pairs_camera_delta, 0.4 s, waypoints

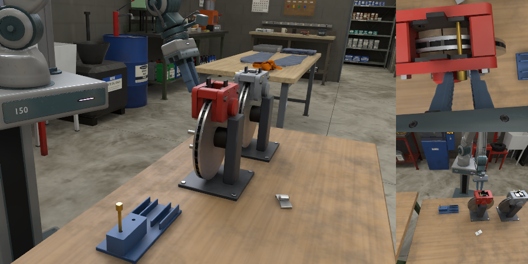R -10 -119 916, 35 93 14, -39 28 -88, 22. Base. Camera 1195, 5 -95 -32

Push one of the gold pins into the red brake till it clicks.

position x=-19 y=+0 z=+4 rotation rx=+0.1 ry=+0.3 rz=+0.3 grip=+1 | base forward=+0 left=+0 turn_left=+0.0
